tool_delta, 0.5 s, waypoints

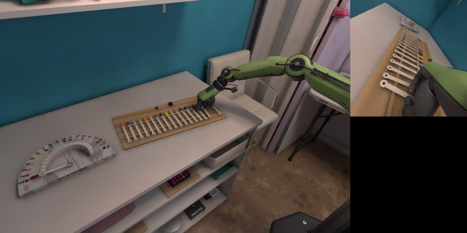R 180 646 842, -2 100 0, -97 -2 -23, 0, tips 17 35 106, 19 56 108, 7 43 71, -10 41 63. Base. Camera 659, 3 64 77, 100 -4 0

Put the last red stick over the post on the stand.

R500501476500503495500t500502499i500499500m500500499r500500500 B500500500
